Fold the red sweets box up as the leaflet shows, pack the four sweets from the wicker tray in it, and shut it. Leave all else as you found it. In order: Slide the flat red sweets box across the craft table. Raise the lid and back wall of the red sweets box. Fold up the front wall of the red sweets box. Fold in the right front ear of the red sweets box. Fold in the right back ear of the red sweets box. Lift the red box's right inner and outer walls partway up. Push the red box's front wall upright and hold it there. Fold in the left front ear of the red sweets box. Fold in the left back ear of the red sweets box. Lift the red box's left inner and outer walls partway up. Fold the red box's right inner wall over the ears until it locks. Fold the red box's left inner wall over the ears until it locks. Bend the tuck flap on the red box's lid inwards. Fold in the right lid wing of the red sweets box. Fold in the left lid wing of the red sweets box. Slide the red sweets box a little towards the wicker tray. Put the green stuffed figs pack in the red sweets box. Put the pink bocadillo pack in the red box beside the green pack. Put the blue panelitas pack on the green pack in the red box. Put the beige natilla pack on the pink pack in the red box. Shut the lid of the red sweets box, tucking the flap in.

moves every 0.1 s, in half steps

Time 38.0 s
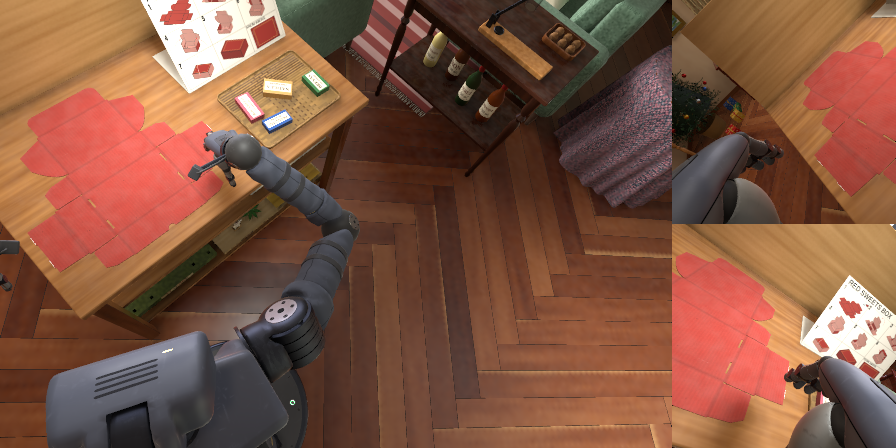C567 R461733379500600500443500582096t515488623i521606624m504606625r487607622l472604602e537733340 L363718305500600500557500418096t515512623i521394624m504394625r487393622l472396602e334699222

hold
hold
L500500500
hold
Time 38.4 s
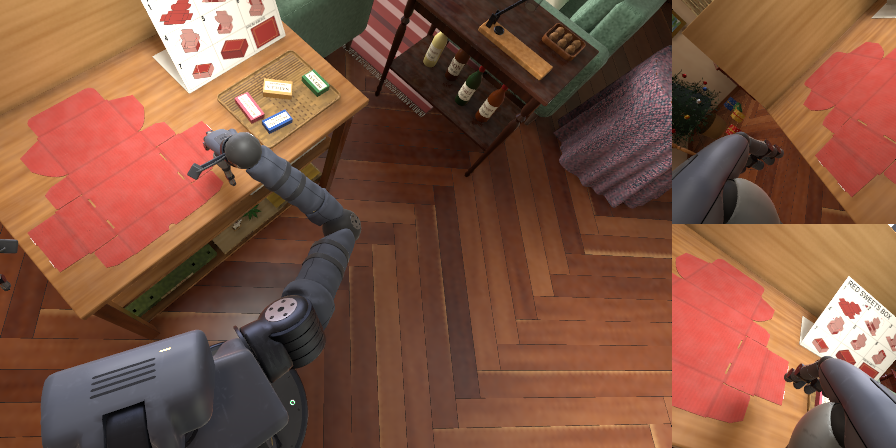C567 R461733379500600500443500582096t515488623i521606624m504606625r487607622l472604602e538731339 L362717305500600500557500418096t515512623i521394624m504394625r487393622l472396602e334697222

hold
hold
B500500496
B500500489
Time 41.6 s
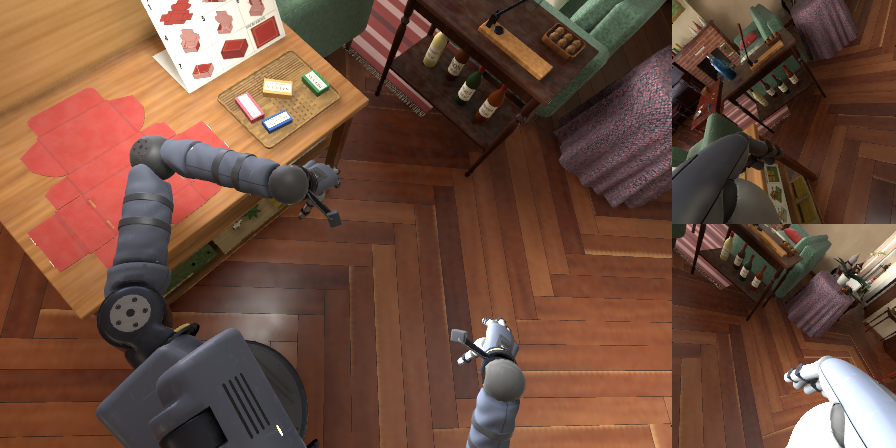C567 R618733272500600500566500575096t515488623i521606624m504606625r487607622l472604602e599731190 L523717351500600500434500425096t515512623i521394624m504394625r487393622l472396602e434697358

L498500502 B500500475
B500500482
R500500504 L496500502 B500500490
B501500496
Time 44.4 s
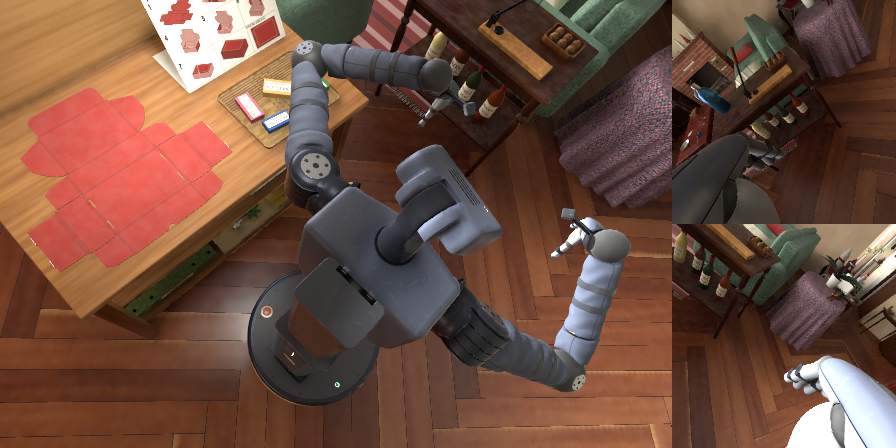C567 R691733342500600500568500573096t515488623i521606624m504606625r487607622l472604602e669731258 L599717423500600500432500427096t515512623i521394624m504394625r487393622l472396602e513697434

B500500527
L500502504 B500500535
R498500504 B500500542
B500500549
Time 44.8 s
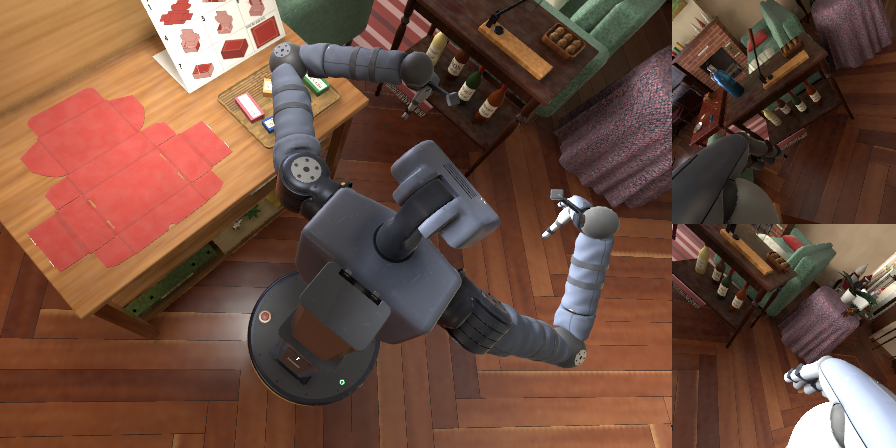C567 R686733359500600500560500580096t515488623i521606624m504606625r487607622l472604602e672731271 L585717429500600500440500420096t515512623i521394624m504394625r487393622l472396602e499697430

L498500500 B500500556
B500500562
L498500502 B500500568
B500500573
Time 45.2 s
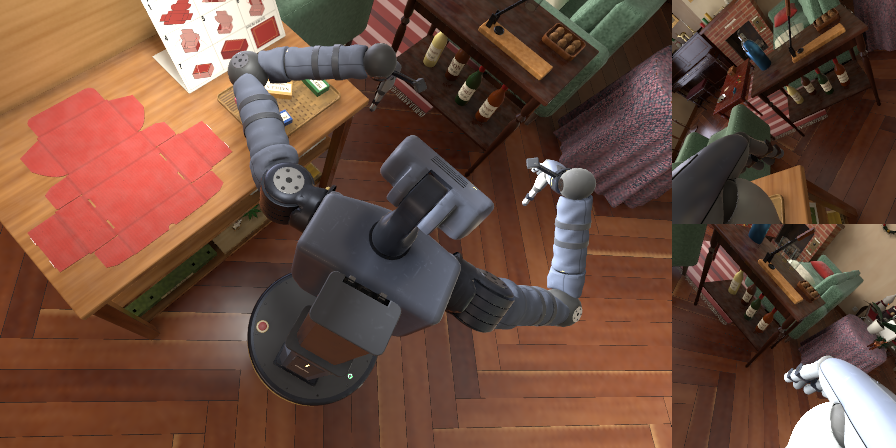C567 R672733385500600500544500590096t515488623i521606624m504606625r487607622l472604602e675731295 L560717435500600500457500410096t515512623i521394624m504394625r487393622l472396602e476697420

R498498500 B500500576
B500500579
B500500581
R500500500 B500500583
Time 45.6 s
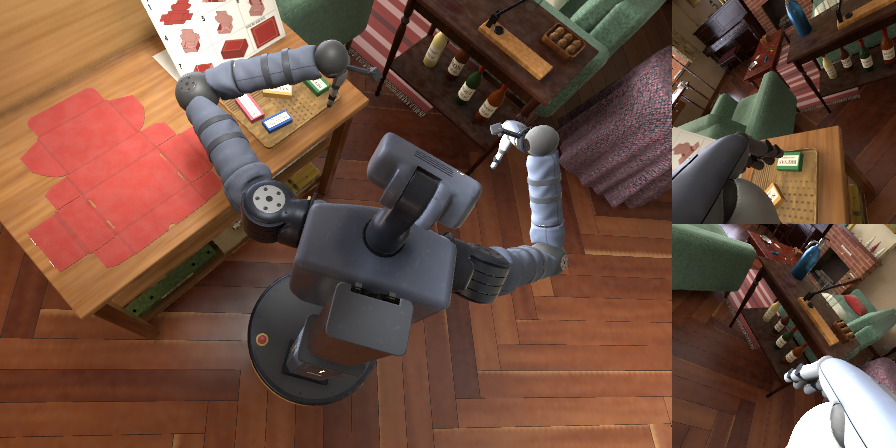C567 R648733413500600500521500598096t515488623i521606624m504606625r487607622l472604602e673731326 L527717435500600500479500402096t515512623i521394624m504394625r487393622l472396602e450697401

B500500584
B500500584
B500500582
B500500580
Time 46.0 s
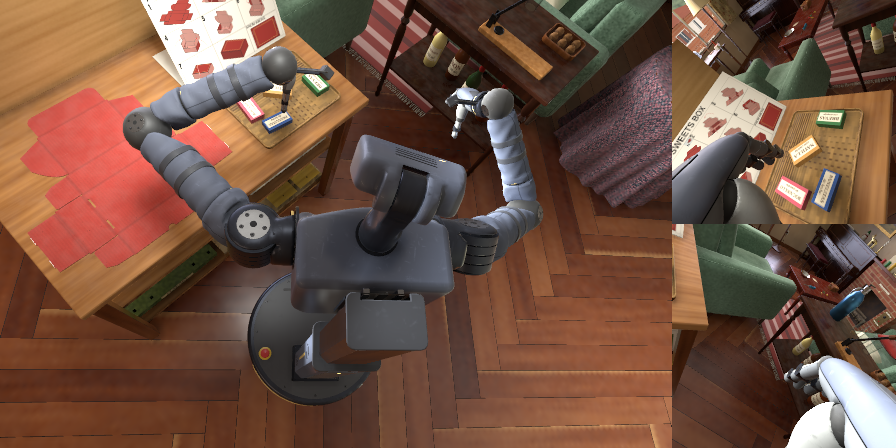C567 R617733435500600500496500600096t515488623i521606624m504606625r487607622l472604602e662731357 L494717426500600500504500400096t515512623i521394624m504394625r487393622l472396602e428697374

B500500577
B500500574
B500500569
B500500563
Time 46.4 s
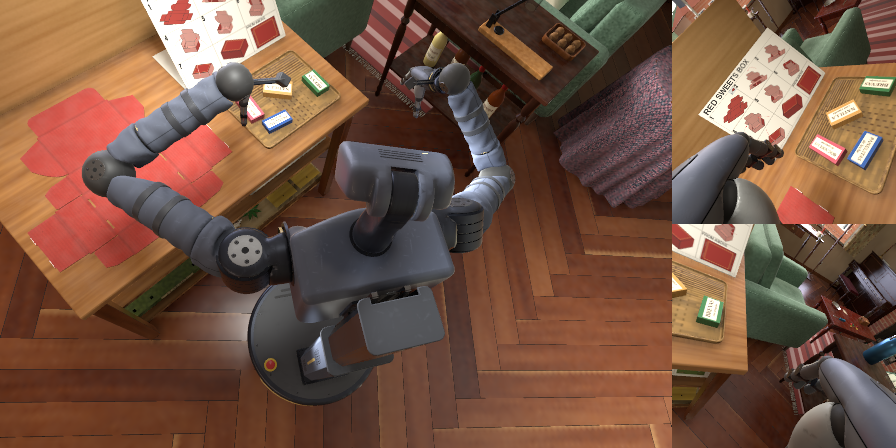C567 R586733448500600500475500597096t515488623i521606624m504606625r487607622l472604602e647731382 L468717413500600500526500403096t515512623i521394624m504394625r487393622l472396602e414697347

B500500557
B500500551
L502500500 B500500544
R502500500 B500500536
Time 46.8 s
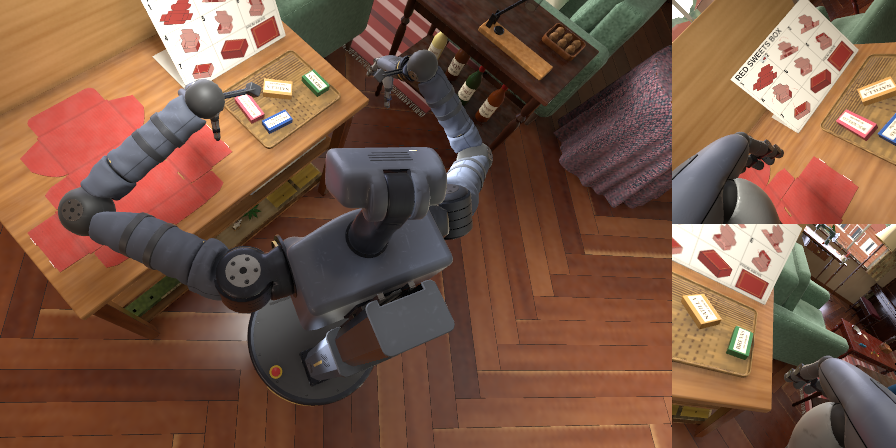C567 R564733452500600500461500592096t515488623i521606624m504606625r487607622l472604602e633731397 L453717400500600500539500408096t515512623i521394624m504394625r487393622l472396602e409697326

B500500528
R504500500 B500500519
B500500511
L504498502
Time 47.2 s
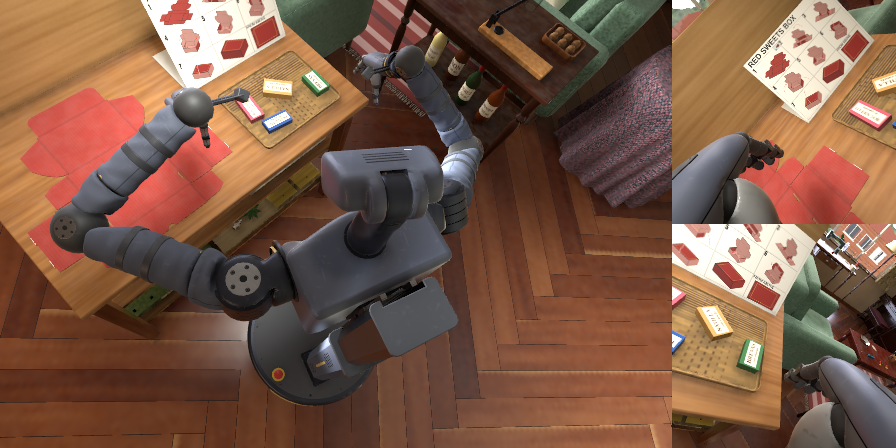C567 R557733453500600500456500590096t515488623i521606624m504606625r487607622l472604602e627731403 L448717396500600500544500410096t515512623i521394624m504394625r487393622l472396602e407697317

R502500498
hold
hold
hold
Lt502499500i500499499
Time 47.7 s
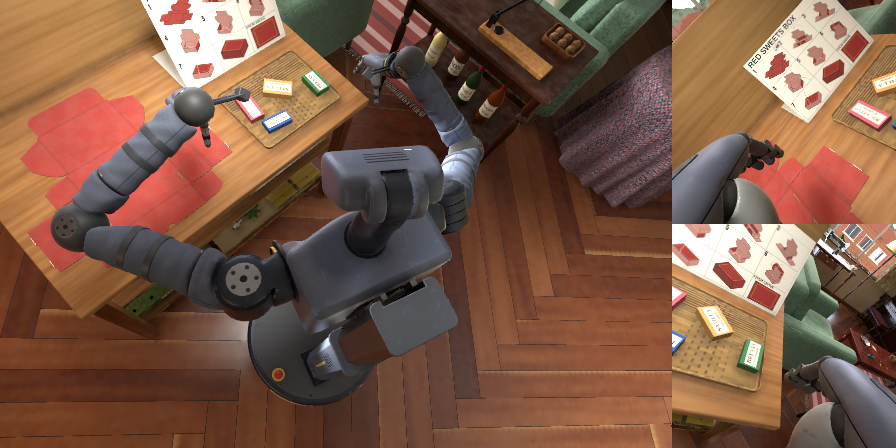C567 R557733453500600500456500590096t515488623i521606624m504606625r487607622l472604602e627731403 L448717396500600500544500410096t515512623i521394624m504394625r487393622l472396602e407697318

Lt527482502i501494497m500494499r500498500
Lt554452492i503477488m500480496r499489496l498497498
Lt557424473i504470481m500466488r497476488l495493495
Lt525411455i504473480m500466484r496472483l491486489
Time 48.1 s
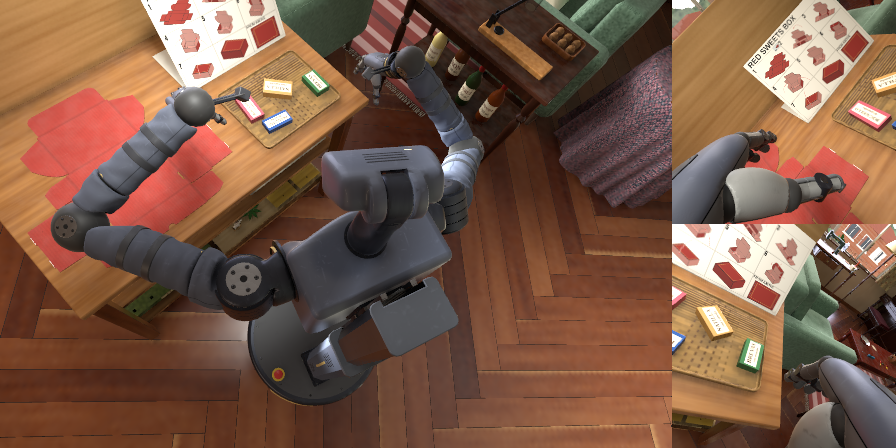C567 R557733453500600500456500590096t515488623i521606624m504606625r487607622l472604602e627731403 L448717396500600500544500410072t577454608i524369610m504366618r486376614l469393601e407697318

Lt489428459m500478486l490484486
Lm500490491r498488490l493489489
Lt483483491i501497496m501494494r499492492
Lt491494497m501495494r499494494l499499499
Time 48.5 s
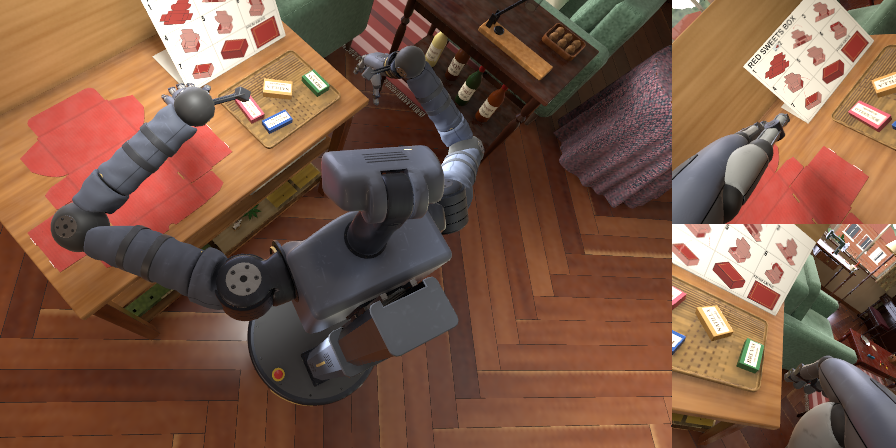C567 R557733453500600500456500590096t515488623i521606624m504606625r487607622l472604602e627731402 L448717396500600500544500410029t560399576i526359600m504350606r483359601l461381590e407697318

Rt502501500i500501499 Lt496498499i501497496l499497496
Rt527518502i501506497m500506499r500502499 Lt498499499l499497496
Rt554548492i503523488m500519496r499511496l498503498 Li500499499
Rt557576473i504530481m500534487r497525488l495507495 Ll499497496
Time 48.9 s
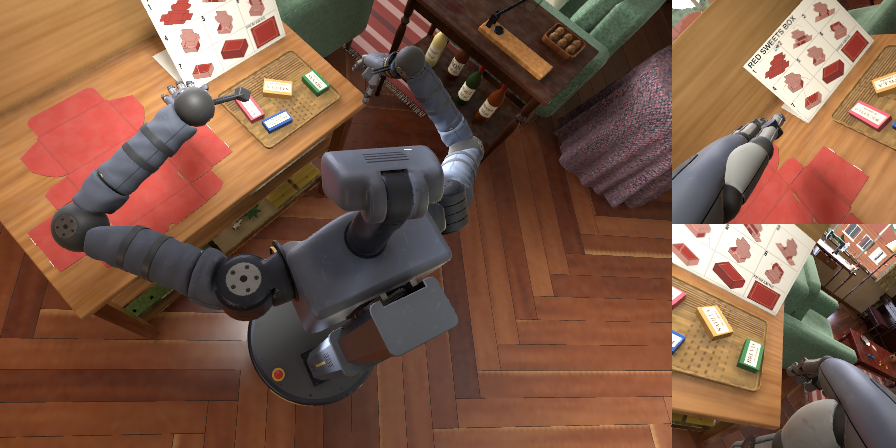C567 R557733453500600500456500590088t557516622i523620617m504619623r487614619l471605602e627731403 L448717396500600500544500410030t556396574i527356597m505347602r482355598l461381589e407697318

Rt525589455i504527480m500534484r496529483l491514489
Rt489572458m501526482r497520487l490516485
Rt477542475r498510492l493511489
Ri501503496m500506493r499508492
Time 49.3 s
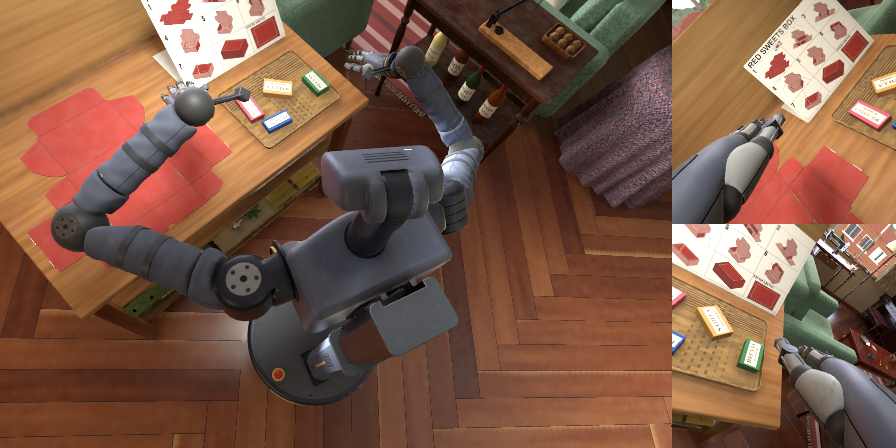C567 R557733453500600500456500590031t561600576i526641601m505651604r483639604l462618591e627731403 L448717396500600500544500410030t556396574i527357597m505347602r482355598l460380588e407697318

Rt493505498m500503497l499503496
R484506494500498500500t496502500i501503496l499504495 L489508493
R445522484500492500500 L460530474500498500500
R410534473502488500500t499501499i500501499l499504495 L434548457502496500500
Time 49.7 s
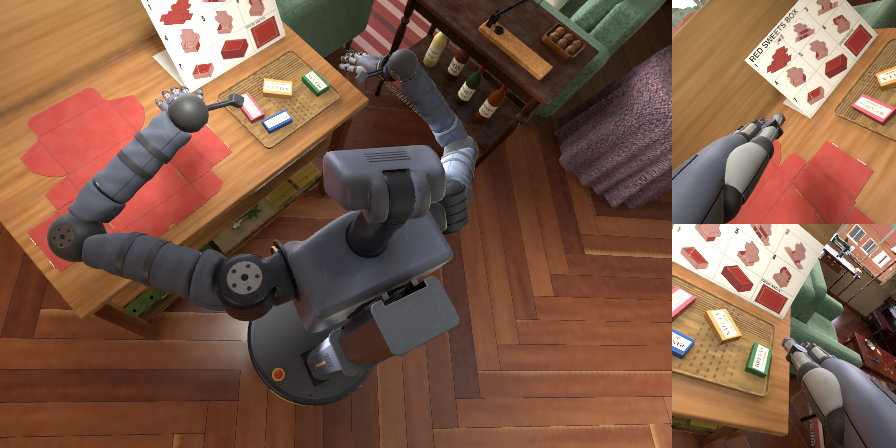C567 R550736451500600500453500588030t556603575i527644597m504654602r483645598l461620589e624733403 L443721393500600500545500411030t556396574i527357597m505347602r482355598l460380588e406698313

R395538467502486500500 L423554450
R395540467502486502500 L423554450502498500500
R401540470502488502500t501500500 L426554452502496502500
R402542472502488502500 L430554453502496502500
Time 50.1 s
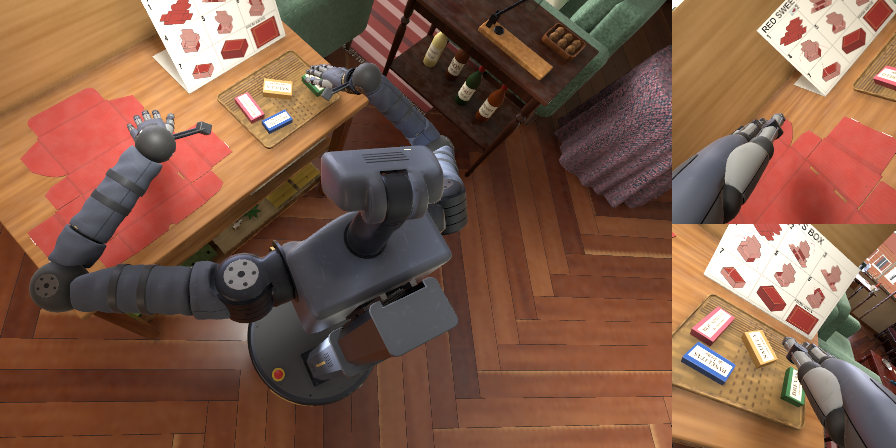C567 R527745444499600501445499583030t557604574i527643597m504654602r483645598l461621588e609739406 L427733382499600501547502412030t556396574i527357597m505347602r482355598l460379588e403702291

R400542472502486502500t499500500 L428554453
R399540470502486502500t497501500 L425554450502496500500
R399540470502486502500t496501500 L425554450
R399540470502486502500t496501500 L427554450502496502500l500498497
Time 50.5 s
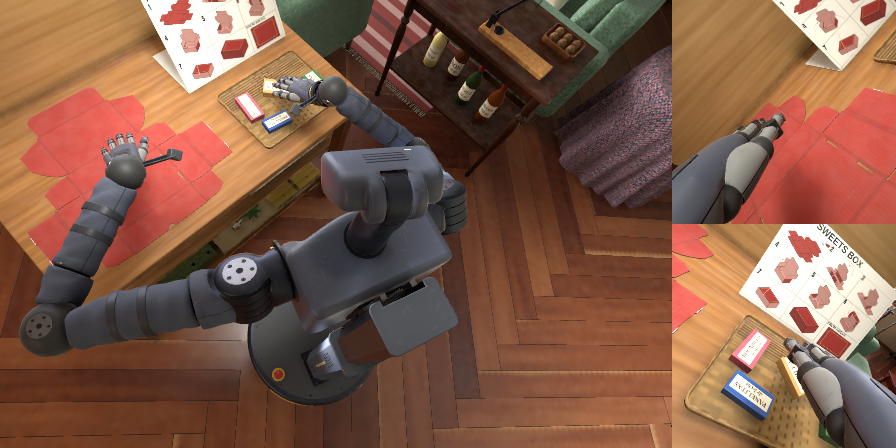C567 R505754438498600502436497577029t553605574i527643597m504654602r483645598l461621588e594744406 L411745372499600502549503413030t556396574i527357597m505347602r482355598l460379588e406700272

R401540470502486502500t501499500 L426554452502496502500
R401540470502486502500 L426554454502496500500
R401540470502488502500 L426554452502496500500
R401540470502488502500t501500500 L426552452502496502500
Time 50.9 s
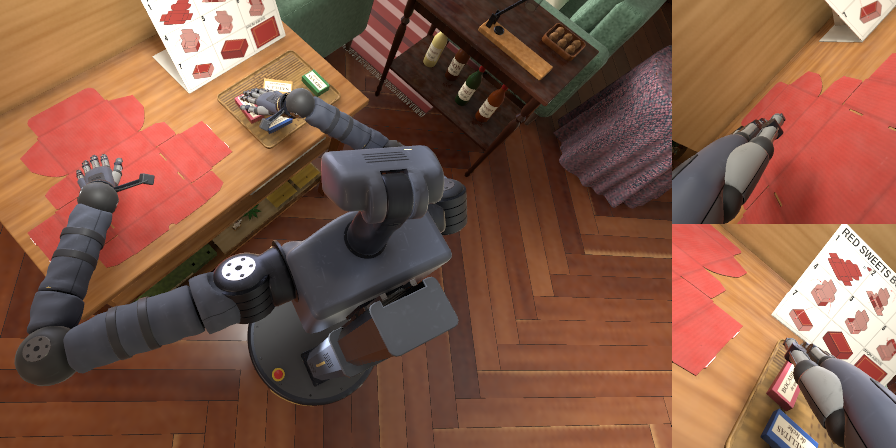C567 R483763432497600502429496570030t555604574i527643597m504654602r483645598l461621588e578747403 L394757362498600503551504414030t556396574i527357597m505347602r482355598l461380588e409695260

R401540470502486502500 L426554452502496502500
R400540472502486502500 L426554452502496500500
R398542472502488502500 L426554452502496500500
R398542472502488504500e428488479 L426554452502496502500
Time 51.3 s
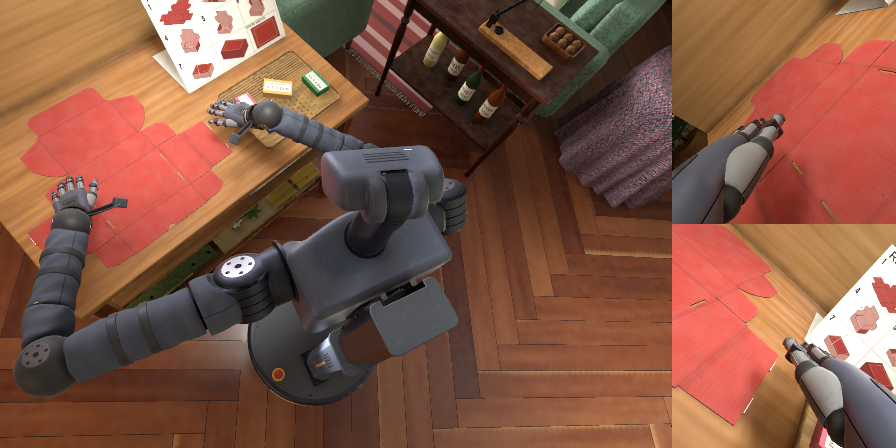C567 R461772425497600503422495563030t555604574i527643597m504654602r483645598l461621588e561747399 L378768351497600505553505416030t556396574i527357597m505347602r482355598l461380588e411693256

R401540470502486504500e429478483 L426552452502496502500
R401540470502486502500e431462491 L427554450
R401540470502486502500e426446495 L428554453502496500500
R416534477502490504500e434448493 L438544460502496502500
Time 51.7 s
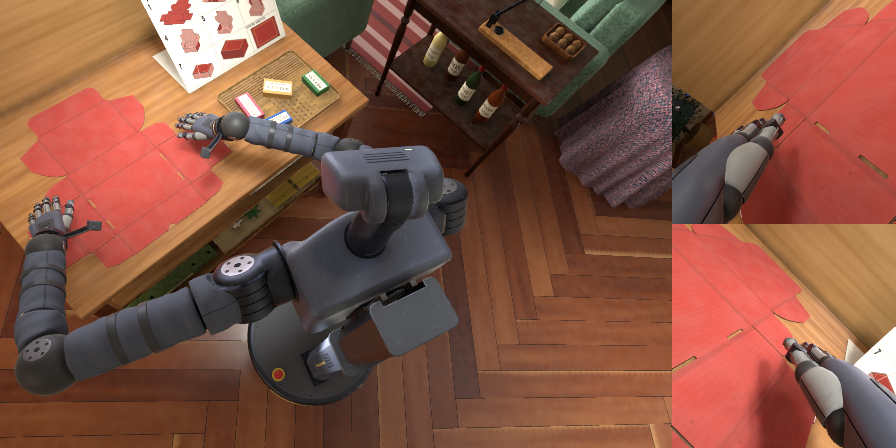C567 R440780419496600504416494554030t555604574i527643597m504654602r483645598l461621588e545739396 L363780341497600506556507417030t556396574i527357597m505347602r482355598l461380588e411694257

R455518489 L466524476
L490504495
R506498503500500502500
hold
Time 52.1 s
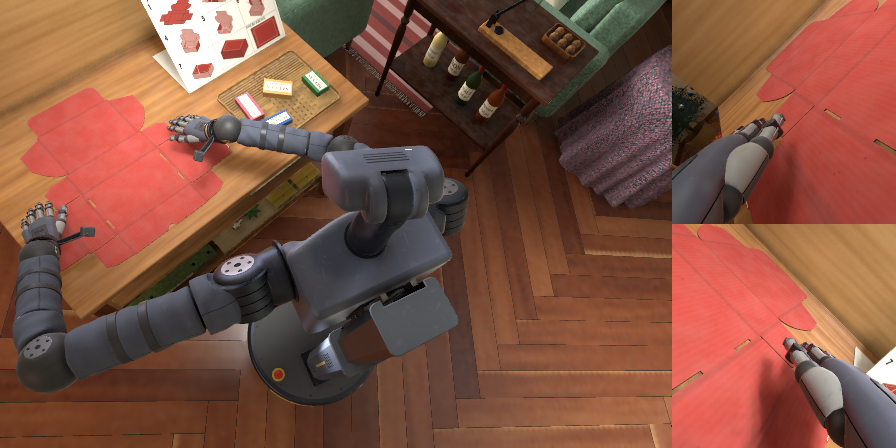C567 R437781418494600504415493553030t555604574i527643597m504654602r483645598l461621588e540735395 L360781340496600506556507417030t556396574i527357597m505347602r482355598l461379588e410695257

hold
hold
hold
R500500500
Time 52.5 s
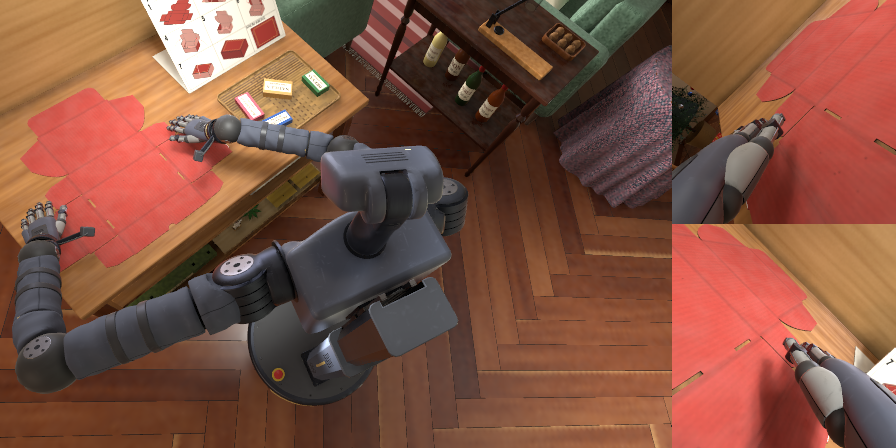C567 R436781418494600504415493553030t555604574i527643597m504654602r483645598l461621588e541735395 L360782340496600506556507417030t556396574i527357597m505347602r482355598l461379588e410695257

hold
R498500500
hold
hold
L502500500
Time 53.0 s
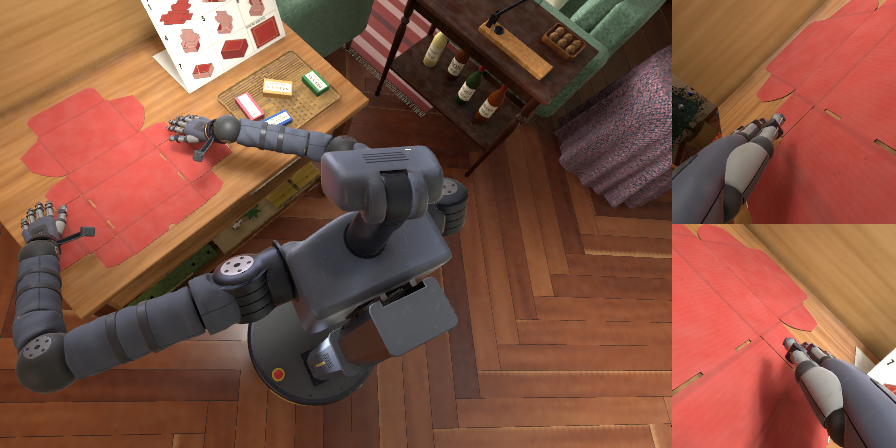C567 R436782418494600504415493553030t555604574i527643597m504654602r483645598l461621588e540735395 L360781340496600506556507417030t556396574i527357597m505347602r482355598l461379588e410695257

Re499508492
Re496520479
Re493528471
Re491530467
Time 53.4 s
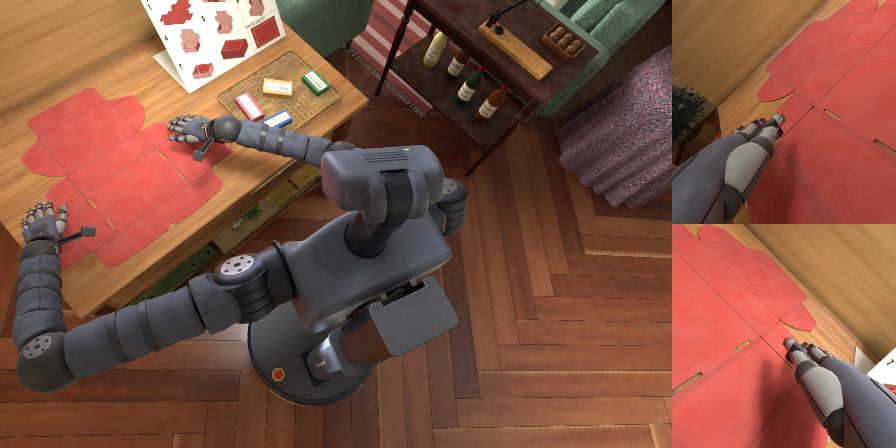C567 R436782418494600504415493553030t555604574i527643597m504654602r483645598l461621588e540739391 L360782340496600506556507417030t556396574i527357597m505347602r482355598l461379588e410695258

Re490526465
Re492518475
hold
hold
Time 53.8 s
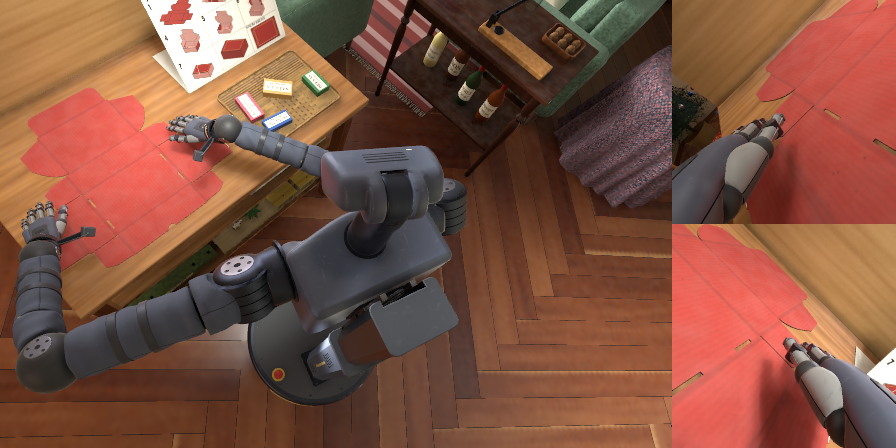C567 R436782418494600504415493553030t555604574i527643597m504654602r483645598l461621588e538743386 L360782340496600506556507417030t556396574i527357597m505347602r482355598l461379588e410695258

L500498500
hold
hold
R504516500e506500505 L504516502
R508532503e511500511 L505532507
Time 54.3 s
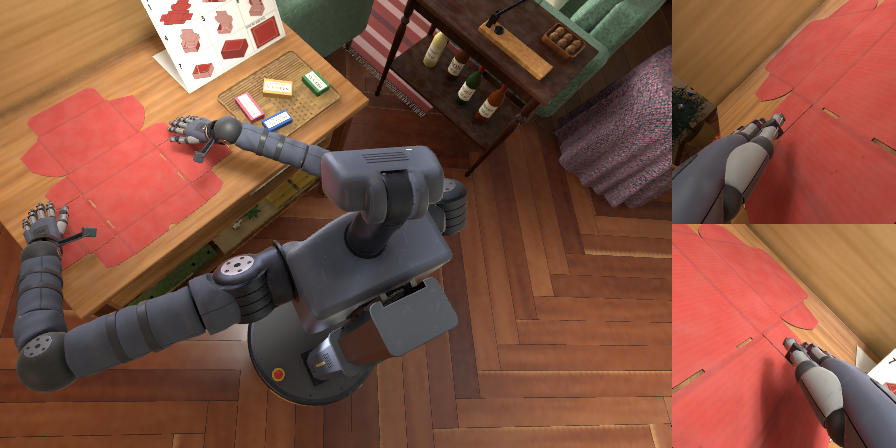C567 R437784418494600504415493553030t555604574i527643597m504654602r483645598l461621588e539743387 L360784340496600506556507417030t556396574i527357597m505347602r482355598l461379587e410695258

R510536503500502500500e515502514 L508538505500502500500
R510530499e515500514 L508532501
R511524493e513502511 L509524495l500500499
R511516491e513504509 L509516491500500500500
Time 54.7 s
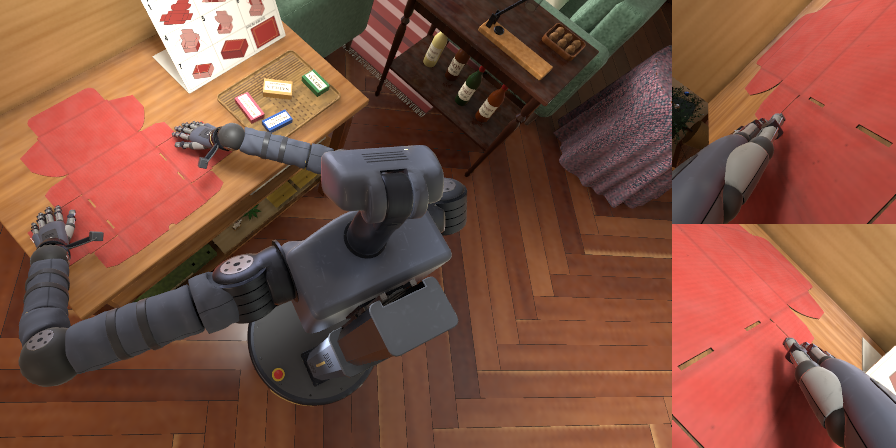C567 R439790418494600504416493554030t555604574i527643597m504654601r483645598l461621588e542743390 L362790340496600506555507417030t556396574i527357597m505347601r482355598l461380588e409698260

R516510485e519504514 L513510489
R524506484e528502521 L516504485m500501501l499497496
R528504485498498498500e531498527 L518502486498502500500
R531502487498496498500i500499501m500498502e533496530 L517502488498504500500
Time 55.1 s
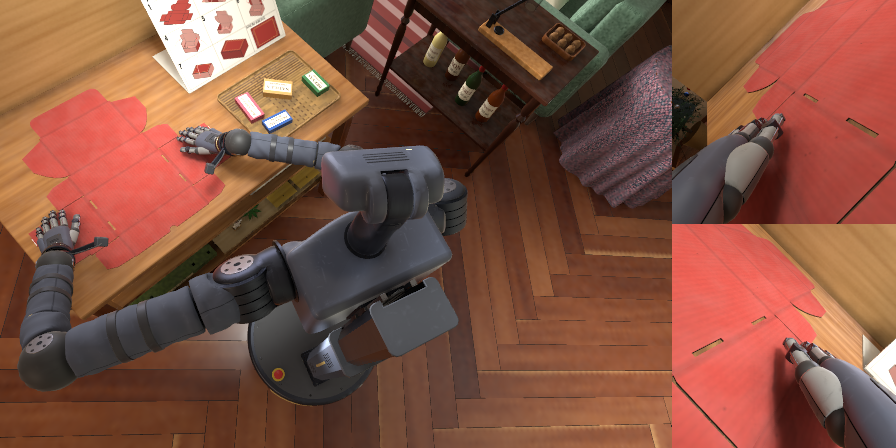C567 R443790414493600504415492553031t555604574i527644596m504655600r483646597l461621588e547743394 L365791337495600506554508416031t556396574i527356596m504345600r482355597l461380589e410696258

R533502489498496498500e535494530 L517502488500506498500m500502503
R539504490498496498500m500497503e540500524 L520502486500508498500
R552504485498494498500i500499501m500497504e552510519 L526502483498512500500m500502503
R565504478498494498500e564518519 L534502479498514500500m500503503
